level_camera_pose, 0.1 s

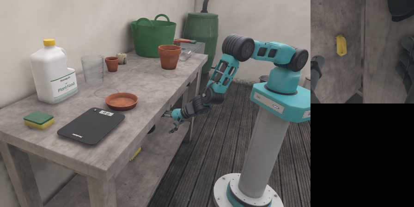R 69 619 968, -72 65 25, -62 -76 19, 92, tips 0 -55 122, 19 52 123, 0 52 123, -19 49 124. Camera 1361, 1 46 89, 100 -3 0
R517655492428565525438424519092t500500500i500500500m500500500r500500500

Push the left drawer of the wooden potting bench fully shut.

R516655492430567524436426520098i500501500m500506499r500523493
